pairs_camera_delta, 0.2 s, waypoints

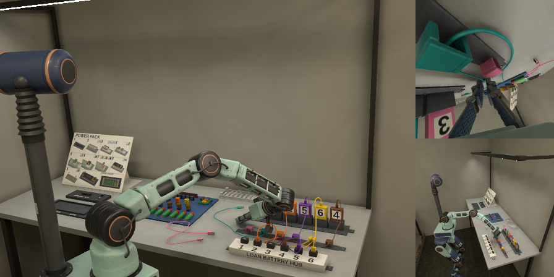R 140 337 1711, -51 41 76, -81 9 -58, 10. Base. Camera 1644, -6 -96 -26

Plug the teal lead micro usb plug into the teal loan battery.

position x=+0 y=+1 z=+0 rotation rx=-0.1 ry=+0.0 rz=-0.1 grip=-10 | base forward=+0 left=+0 turn_left=+0.0
